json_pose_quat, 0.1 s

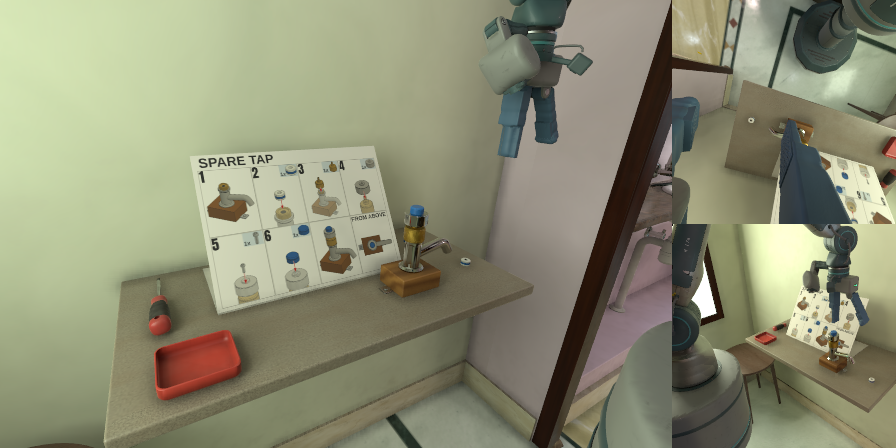R 470 -223 299, 0 0 -100, -1 100 0, 90. Base. Camera 98 324 381, 82 -46 -36, -48 -88 2
{"arm": {"position": [0.470, -0.223, 0.299], "rotation": [0.001, 0.004, -1.000, -0.002], "gripper": 0.090}, "base": [0.000, 0.000, 0.000]}

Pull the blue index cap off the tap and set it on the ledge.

{"arm": {"position": [0.490, -0.203, 0.295], "rotation": [0.002, 0.100, -0.995, -0.020], "gripper": 0.050}}
